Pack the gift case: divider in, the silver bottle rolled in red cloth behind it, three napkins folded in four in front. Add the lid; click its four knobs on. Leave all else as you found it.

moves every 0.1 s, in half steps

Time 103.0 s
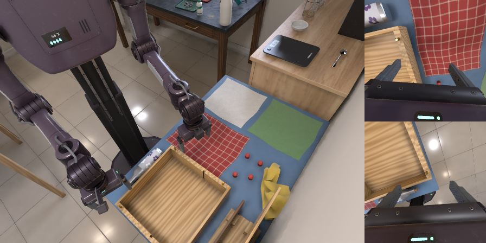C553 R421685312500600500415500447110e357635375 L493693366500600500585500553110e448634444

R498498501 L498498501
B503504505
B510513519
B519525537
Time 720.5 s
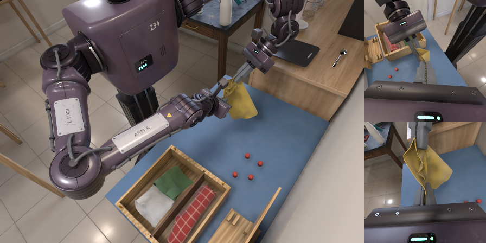C553 R524659390545563563571517432002e434602299 L533643397431566471467507594002e556586489

R493498483483498511500 L497506495494488510500
R492498484482498509500 L497506495494488510500
R492498484482498509500 L497506495494488510500
R492498484483498511500 L496506493494488510500
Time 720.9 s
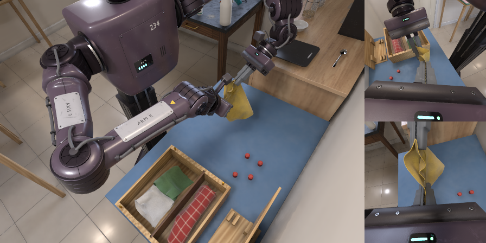C553 R523659386539574554571514431002e439595300 L533645396429559462458508590002e553590493

R492498484483496511500 L496506493494488510500
R493498486482496509500 L498506492497488511500
R494498485482498509500e526462511 L498506492497488511500
R493498483482498509500 L496508493494488510500e489506510
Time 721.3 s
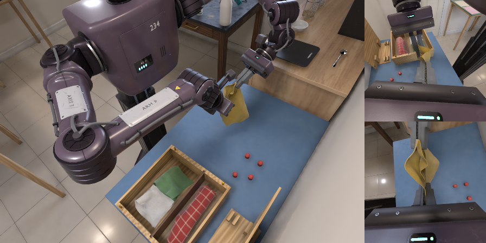C553 R522659383532584545572510431002e444588302 L533647394428551453450507586002e551593496

R492496484483498511500 L495508491494488510500e492502511
R492496484483498511500 L495508491494488510500e493500508
R492498484482496509500 L495510491494488510500e493502508
R492498484482496509500 L496508488496488509500
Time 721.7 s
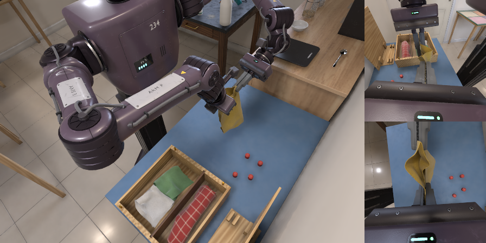C553 R521659379524591534573507432002e450580306 L532649392428543445442506581002e549593498

R492498484483498511500 L496510488496486509500
R492498484482498509500 L494510489494486510500
R492498484482498509500 L493510490494488510500
R492498484483498511500 L494508489494488510500
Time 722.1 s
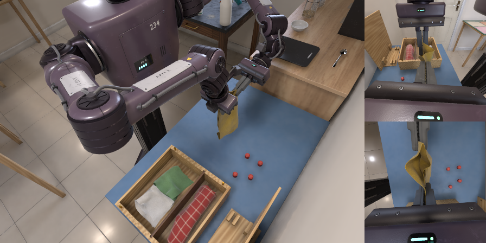C553 R520659376515596522573504432002e455575310 L532652389431535437434505575002e547594500

R493496483482496509500 L494510489495488512500
R493496483484496508500 L494510489497488511500
R493498486484498508500 L494510488496488509500e507492496
R493498486484498508500 L494508489496490509500
